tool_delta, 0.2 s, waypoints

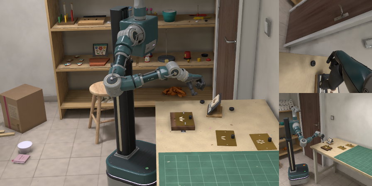R 300 886 2005, 47 85 -25, 66 -15 74, 24, tips 16 20 106, 16 74 108, 6 43 74, -10 40 66, -21 39 60. Base. Camera 960, -1 40 92, 100 4 0

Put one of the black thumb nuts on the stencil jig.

R500500500500500500501t500500500i500500500m500500499r500500500l500500500 B510537474
